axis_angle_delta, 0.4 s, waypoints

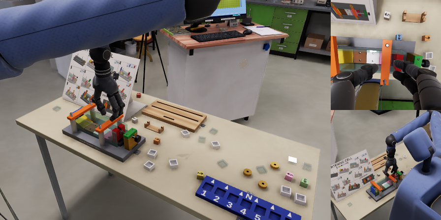R 565 -241 152, 1 -1 -100, -4 -100 1, 38, tips 0 -31 176, 15 29 178, -15 29 178. Base. Camera -103 -865 727, 75 40 -53, 48 -88 2

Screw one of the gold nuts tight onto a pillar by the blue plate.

position: 3.4 1.7 13.6; rotation: -0.12 -0.03 0.99 1.3; gripper: 3.7; thumb: 0.0 0.0 0.0; index: 0.0 -0.1 0.0; middle: 0.0 0.0 0.0
